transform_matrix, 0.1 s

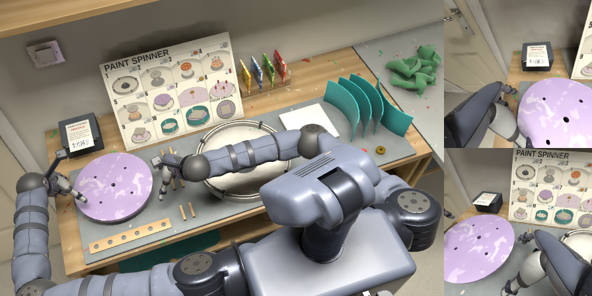R 498 254 86, -3 52 -85, 99 -13 -11, 96, tips 15 -12 123, 24 105 124, 6 106 125, -10 40 66, -21 39 60. L 553 505 86, -1 -44 -90, -86 -46 23, 96, tips 16 24 118, 21 -104 125, 4 -123 122, -13 -63 119, -19 -34 62. Base. Camera -208 246 1199, 56 -15 -82, -30 -95 -3
right matrix: 0.166 0.986 -0.027 0.498 0.843 -0.128 0.523 0.254 0.512 -0.110 -0.852 0.086; gripper: 0.096; thumb: 0.015 -0.012 0.123; index: 0.024 0.105 0.124; middle: 0.006 0.106 0.125; ring: -0.010 0.040 0.066; little: -0.021 0.039 0.060
left matrix: 0.517 -0.856 -0.009 0.553 -0.771 -0.460 -0.441 0.505 0.373 0.235 -0.898 0.086; gripper: 0.096; thumb: 0.016 0.024 0.118; index: 0.021 -0.104 0.125; middle: 0.004 -0.123 0.122; ring: -0.013 -0.063 0.119; little: -0.019 -0.034 0.062
base: 0.000 0.000 0.000

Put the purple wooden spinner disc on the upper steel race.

right matrix: 0.170 0.985 -0.020 0.498 0.844 -0.135 0.519 0.253 0.509 -0.105 -0.854 0.077; index: 0.024 0.106 0.124; middle: 0.005 0.106 0.125; ring: -0.010 0.041 0.066
left matrix: 0.517 -0.856 -0.009 0.552 -0.771 -0.461 -0.439 0.504 0.371 0.233 -0.899 0.085; index: 0.021 -0.105 0.124; ring: -0.013 -0.066 0.121
